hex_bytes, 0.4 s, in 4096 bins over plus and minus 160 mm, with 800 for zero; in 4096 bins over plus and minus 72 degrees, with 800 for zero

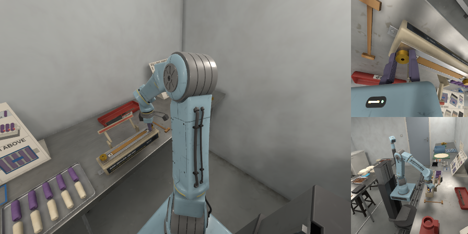R -136 469 501, 0 100 0, 2 0 -100, 26. Base. Camera 550, 0 62 78, 100 0 0

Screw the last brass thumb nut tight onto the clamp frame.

7857C78028027FECF8FFD800800800
